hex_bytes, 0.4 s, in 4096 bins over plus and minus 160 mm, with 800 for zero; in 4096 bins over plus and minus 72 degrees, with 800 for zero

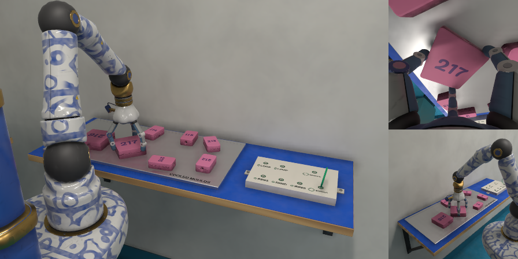R -231 552 1152, 5 100 2, 92 -6 40, 112, tips 0 -58 148, 60 33 147, -58 31 147. Base. Camera 584, 0 40 92, 100 0 0

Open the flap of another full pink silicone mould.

7EA8108017F481168C502800800800800800800800800800800800800
